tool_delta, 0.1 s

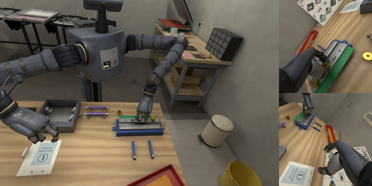R -281 469 296, 0 100 0, 100 -1 -8, 62, tips 15 8 125, 24 86 125, 6 86 125, -10 40 66, -22 39 60. L 83 603 546, 0 100 0, 30 0 95, 19, tips 16 -30 124, 23 -64 125, 6 -65 125, -10 -41 57, -22 -41 51. Base. Camera 670, 8 61 78, 99 -13 0

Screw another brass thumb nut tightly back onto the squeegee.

R500500501500500500501t500500500i500500500m500500500r500500500l500500500 L498499500500500525485t500488497i500505499m500507498r500500500l500500500
